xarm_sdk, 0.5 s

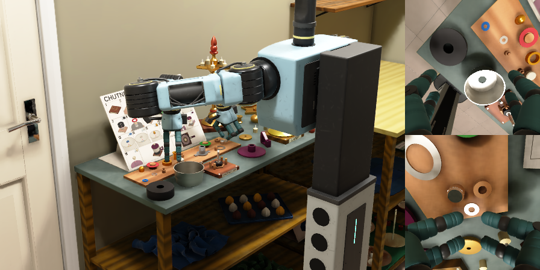R 524 -224 15, -4 -20 -98, 98 -21 0, 20, tips 19 -18 109, 19 18 109, -19 18 109, -19 -18 109. L 403 199 129, 0 0 -100, 74 -68 0, 101, tips 18 59 131, 19 -59 131, -19 -59 131, -19 59 131. Base. Camera -919 1446 887, 64 -67 -36, -73 -69 -1
right.set_servo_cartesian([524.0, -223.6, 15.2, 180.0, 11.7, 77.7])
right.set_gripper_position(152)
right.move_thumb(18.6, -18.0, 109.3)
right.move_index(18.6, 18.1, 109.3)
right.move_middle(-18.6, 18.1, 108.7)
right.move_ring(-18.6, -17.8, 109.0)
left.set_servo_cartesian([403.1, 199.5, 128.8, 179.8, -0.2, 47.5])
left.set_gripper_position(770)
left.move_thumb(18.3, 58.6, 131.1)
left.move_index(18.6, -58.8, 131.2)
left.move_middle(-18.6, -59.1, 130.9)
left.move_ring(-18.6, 59.2, 130.9)
base.move(0.0, 0.0, 0.0)

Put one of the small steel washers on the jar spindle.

right.set_servo_cartesian([523.3, -223.2, 3.9, 179.9, 11.7, 77.7])
right.move_thumb(18.6, -18.1, 109.3)
right.move_index(18.6, 18.2, 109.2)
right.move_middle(-18.6, 18.2, 108.6)
right.move_ring(-18.6, -18.3, 108.8)
left.set_servo_cartesian([403.2, 199.3, 128.7, 179.8, -0.2, 47.5])
left.set_gripper_position(774)
left.move_thumb(18.4, 58.8, 131.1)
left.move_index(18.6, -59.2, 131.1)
left.move_middle(-18.6, -58.6, 130.9)
left.move_ring(-18.6, 58.7, 130.8)
